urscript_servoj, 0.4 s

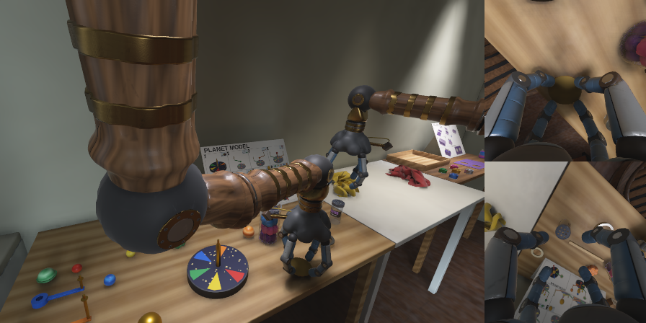R joints -96 -41 76 107 36 -90 -62, 556 -360 201, 8 -2 -100, 0 100 -2, 90, tips 0 -55 179, 55 0 179, 0 55 179, -55 0 178. L joints 32 14 -96 87 14 -85 -97, 386 -99 35, 0 0 -100, 94 34 0, 56, tips 0 37 179, 40 0 179, 0 -39 179, -38 0 179. Torso joints 591. Base. Camera -36 247 516, 89 -32 -33, -33 -94 4
servoj([-1.6821, -0.7219, 1.3269, 1.8733, 0.6365, -1.5794, -1.0805]) # right
rq_move(138) # right
set_thumb([0.000, -0.055, 0.179]) # right
set_index([0.055, 0.000, 0.179]) # right
set_middle([0.000, 0.055, 0.179]) # right
set_ring([-0.055, 0.000, 0.178]) # right
servoj([0.5590, 0.2487, -1.6828, 1.5099, 0.2452, -1.4840, -1.6844]) # left
rq_move(182) # left
set_thumb([0.000, 0.037, 0.179]) # left
set_index([0.040, 0.000, 0.179]) # left
set_middle([0.000, -0.039, 0.179]) # left
set_ring([-0.038, 0.000, 0.179]) # left
set_torso([0.591])
set_base([0.000, 0.000, 0.0000])

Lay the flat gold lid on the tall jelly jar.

rq_move(211) # left
set_thumb([0.000, 0.030, 0.179]) # left
set_index([0.036, 0.000, 0.179]) # left
set_middle([0.000, -0.035, 0.179]) # left
set_ring([-0.034, 0.000, 0.179]) # left
set_base([0.000, 0.000, 0.0001])
